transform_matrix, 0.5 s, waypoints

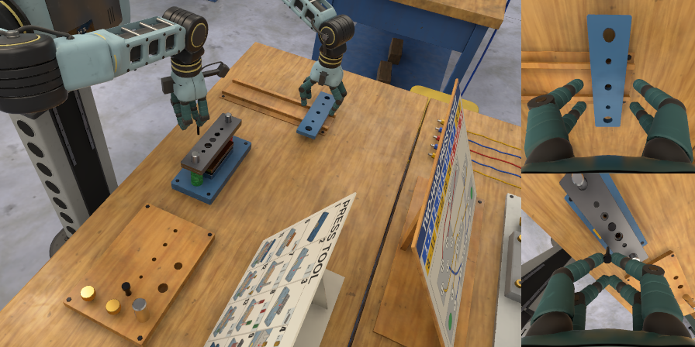R 382 -33 170, 0 -1 -100, 81 -59 1, 7, tips 19 -12 130, 19 11 130, -19 7 130, -19 -4 131. L 587 314 62, 0 0 -100, 100 1 0, 66, tips 19 41 131, 19 -41 131, -19 -41 131, -19 41 131. Camera 791 -629 803, -24 62 -74, 90 43 7
right matrix: 0.591 0.807 0.001 0.382 0.807 -0.591 -0.011 -0.033 -0.008 0.007 -1.000 0.170; gripper: 0.007; thumb: 0.019 -0.012 0.130; index: 0.019 0.011 0.130; middle: -0.019 0.007 0.130; ring: -0.019 -0.004 0.131
left matrix: -0.007 1.000 0.001 0.587 1.000 0.007 0.001 0.314 0.001 0.001 -1.000 0.062; gripper: 0.066; thumb: 0.019 0.041 0.131; index: 0.019 -0.041 0.131; middle: -0.019 -0.041 0.131; ring: -0.019 0.041 0.131

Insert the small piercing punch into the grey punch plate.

right matrix: 0.580 0.815 0.001 0.382 0.815 -0.580 -0.001 -0.026 -0.001 0.001 -1.000 0.161; gripper: 0.000; thumb: 0.019 -0.006 0.128; index: 0.019 0.000 0.126; middle: -0.019 -0.004 0.125; ring: -0.019 0.007 0.125
left matrix: -0.007 1.000 0.001 0.587 1.000 0.007 0.001 0.314 0.001 0.001 -1.000 0.063; index: 0.019 -0.042 0.131; middle: -0.019 -0.042 0.131
